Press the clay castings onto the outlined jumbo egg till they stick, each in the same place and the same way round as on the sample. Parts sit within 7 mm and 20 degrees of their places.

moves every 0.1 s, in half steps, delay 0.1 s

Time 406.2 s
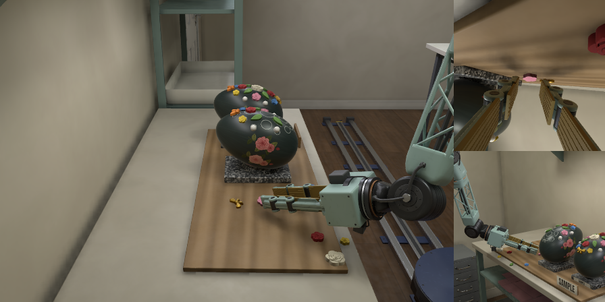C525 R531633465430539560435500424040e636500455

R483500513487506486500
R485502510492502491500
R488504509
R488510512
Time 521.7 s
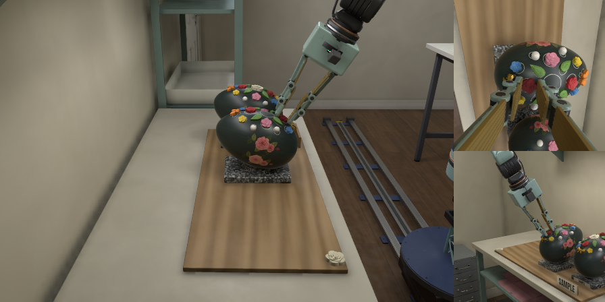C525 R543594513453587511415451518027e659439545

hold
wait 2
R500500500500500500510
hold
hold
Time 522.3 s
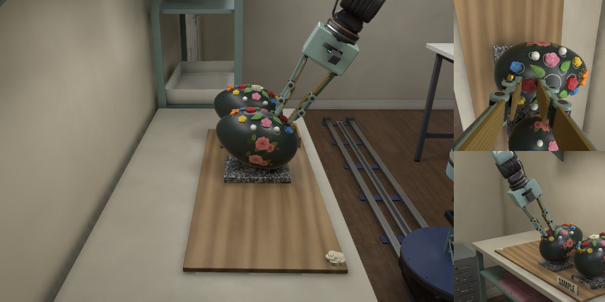C525 R543594513452587511415451518037e659439545

hold
hold
R500500500500500500492
hold
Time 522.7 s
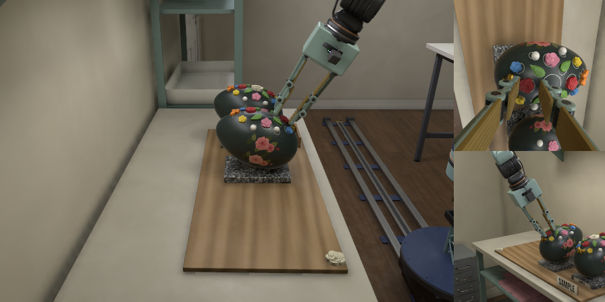C525 R543594513452587511415451518036e659439545

hold
hold
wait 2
R500498500
R501496498
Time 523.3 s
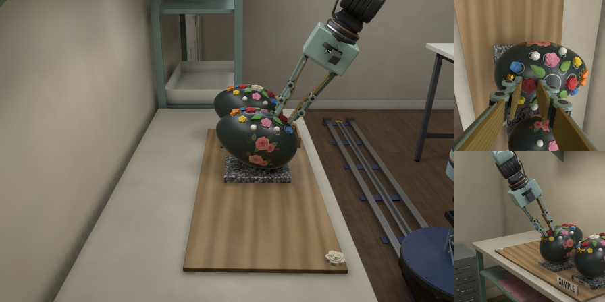C525 R543594513452587511415451518029e659439545

R501496498
R503496499
hold
hold
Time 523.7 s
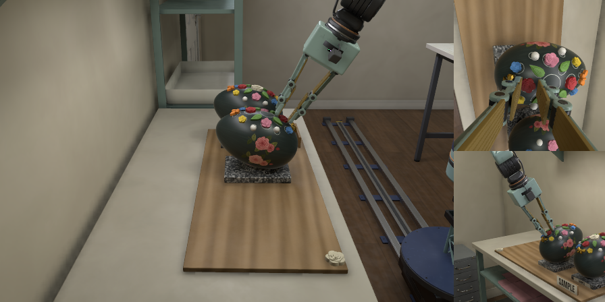C525 R544593513452587511415451518029e659439545

hold
R494496503
R489494503
hold
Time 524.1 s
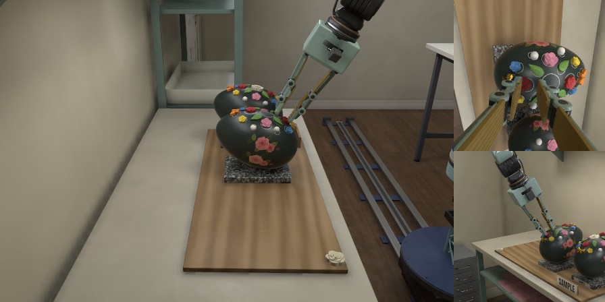C525 R543592513453587511414451518030e659439545

R496498500
R496500500500500500500
R497500501
hold
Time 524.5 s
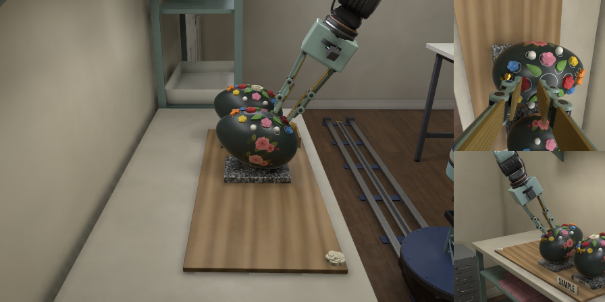C525 R542592513453588511414452518030e659439545

hold
R497502501
hold
R497504501
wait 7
R499502502
R500500500
R500498500
R500498500
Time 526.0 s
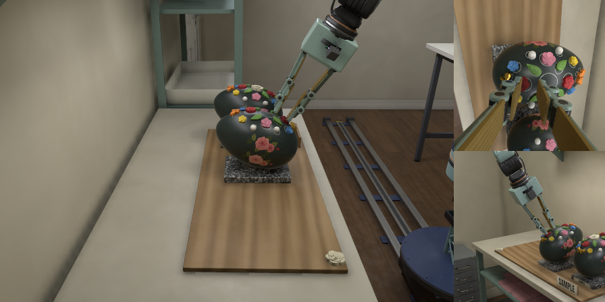C525 R542592514453588511414452518030e659439545

R502498501
R503500499
R504500498
hold
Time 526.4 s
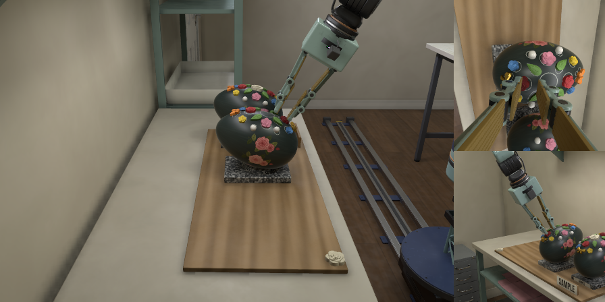C525 R543592513453587511414452518029e660438545

hold
hold
R508484498
R518468492500500500521
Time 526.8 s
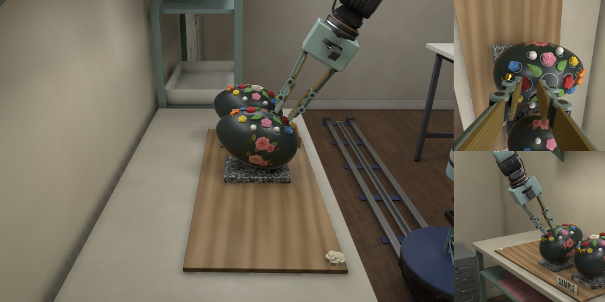C525 R543591513453587511414452518029e661438546

R530462469499500497500
R531472439500498493500
R527492414499498490500
R524508398500498488500
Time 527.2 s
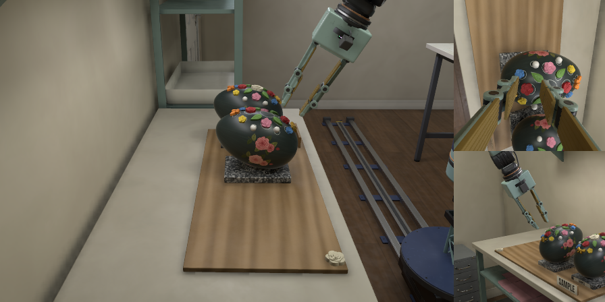C525 R550585502456589510412455517050e665436542

R516524393499498486500
R513530394497496485500
R512532396496496484500
R512534396494496483500
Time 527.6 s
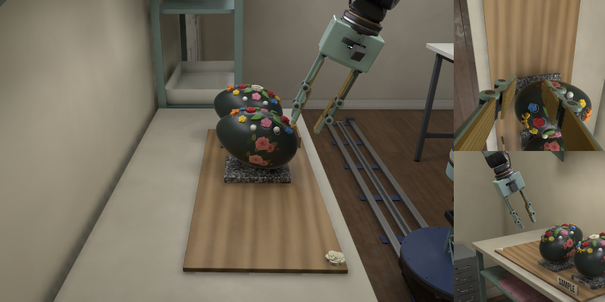C525 R553590479466594509408465516050e661445529

R509540397494496483500
R507540400494494483500
R507542400494494483500
R506544402494496483500
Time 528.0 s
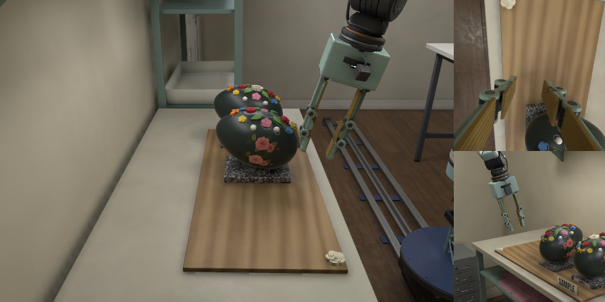C525 R555598457479597507403478514050e653459516

R507548400494496483500
R506552402493496484500
R506556406492496486500
R505558408494496487500
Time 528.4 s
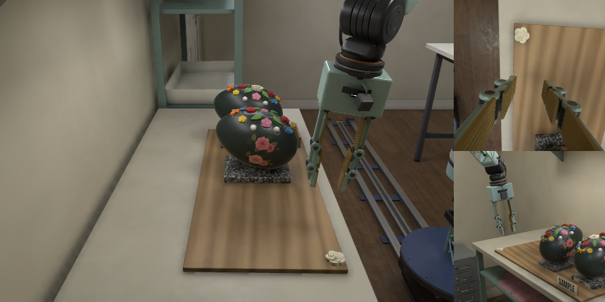C525 R557608436491600504401491512050e646477504

R504564414493496489500
R502568425493496492500
R501564447494498494500
R500562465496498495500
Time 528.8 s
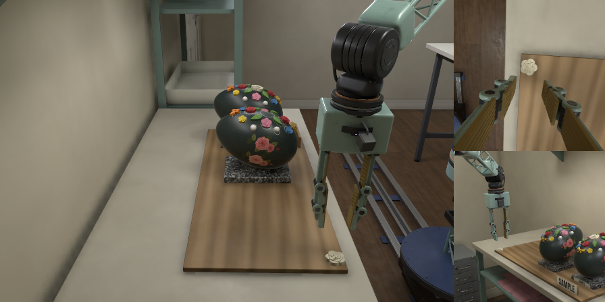C525 R558622420499600502400499510050e640497493

R500548484495500497500
R499532495
R499514502
hold
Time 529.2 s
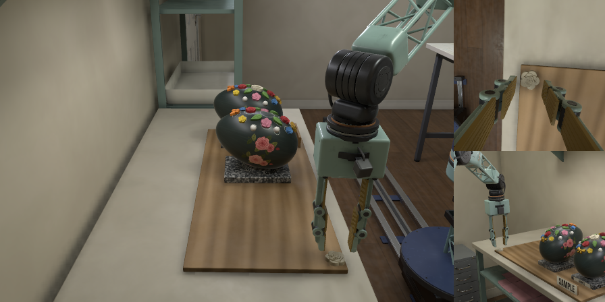C525 R558630418500600501400500510050e638502492

hold
hold
R500512500500498500500
R500520500
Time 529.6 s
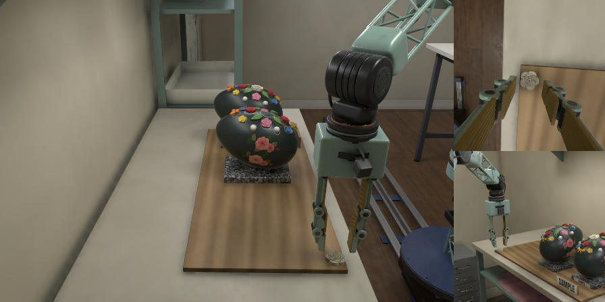C525 R558630418500600500400500509050e638502492

R500526500
R500520500
R500516500
R500510500
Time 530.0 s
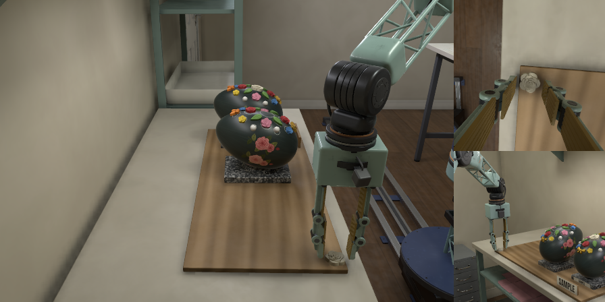C525 R558635418500600500400500509050e637504491

R500504500
hold
R498502499500500500485
hold
R500500500
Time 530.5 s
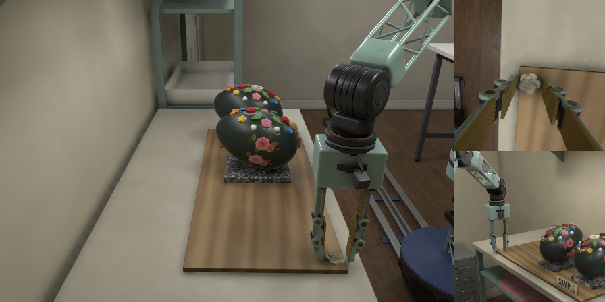C525 R557635418500600500400500509050e637505491

hold
R500500500500500500494
hold
R500498500
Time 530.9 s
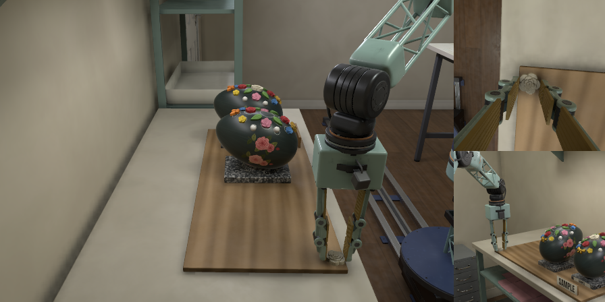C525 R557635418500600500400500509038e637505491

R500482500
R501462503
R497438512
R494424526501500503500
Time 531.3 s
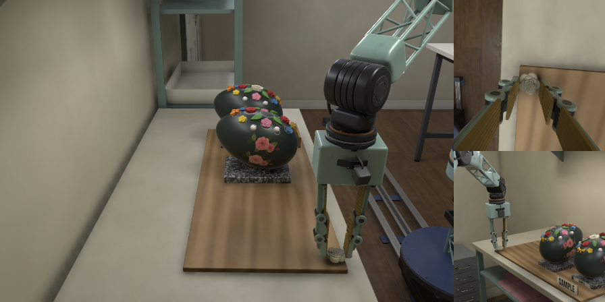C525 R557628419500600500400500509038e639500493

R489422551
R485428570503502502500
R479434583505502503500
R478440585505502503500
